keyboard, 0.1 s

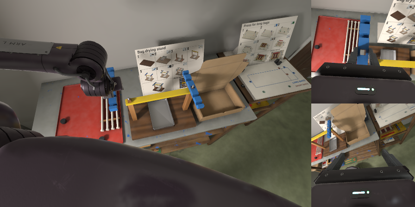R 579 402 33, -21 64 74, 96 26 5, 110. L -187 485 360, -12 82 57, 98 0 20, 30. Base. Head 17 60. Camera 806, 0 87 50, 100 0 0

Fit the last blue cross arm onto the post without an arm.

L> d9 s3 x30
